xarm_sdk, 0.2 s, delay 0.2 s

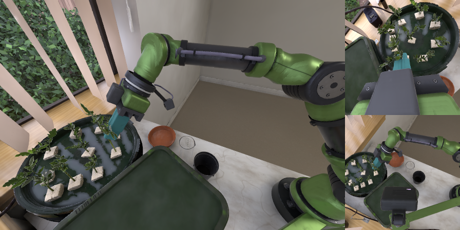R 292 542 1018, -17 65 -74, 99 11 -13, 3. Camera 58 471 1253, 69 -26 -67, -35 -94 0
arm.set_servo_cartesian([291.9, 542.3, 1017.7, -170.3, -41.3, 90.2])
arm.set_gripper_position(27)

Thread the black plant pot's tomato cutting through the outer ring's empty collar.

arm.set_servo_cartesian([291.0, 541.7, 1001.7, -171.9, -41.5, 91.2])
arm.set_gripper_position(41)
